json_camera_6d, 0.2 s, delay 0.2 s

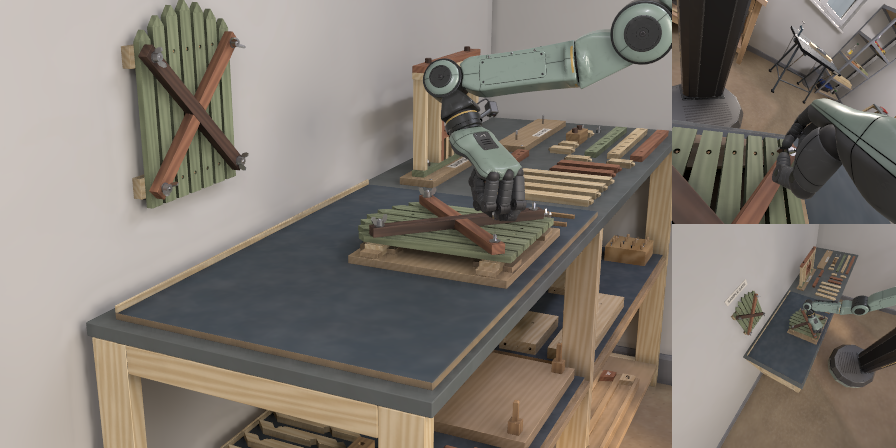R 280 -6 1632, 2 96 29, 52 24 -82, 1, tips 22 41 128, 24 70 131, 8 53 80, -14 50 72. Base. Camera 580, -2 -96 -29
{"arm": {"position": [0.280, -0.006, 1.632], "rotation": [0.856, -0.164, 0.490, 0.517, 0.244, -0.821], "gripper": 0.001, "thumb": [0.022, 0.041, 0.128], "index": [0.024, 0.070, 0.131], "middle": [0.008, 0.053, 0.080], "ring": [-0.014, 0.050, 0.072]}, "base": [0.000, 0.000, 0.000]}

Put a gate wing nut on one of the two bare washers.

{"arm": {"position": [0.271, 0.012, 1.594], "rotation": [0.833, -0.179, 0.524, 0.553, 0.235, -0.799], "gripper": 0.000, "thumb": [0.023, 0.044, 0.127], "index": [0.024, 0.068, 0.130], "middle": [0.008, 0.053, 0.080], "ring": [-0.014, 0.049, 0.072]}, "base": [0.000, 0.000, 0.000]}
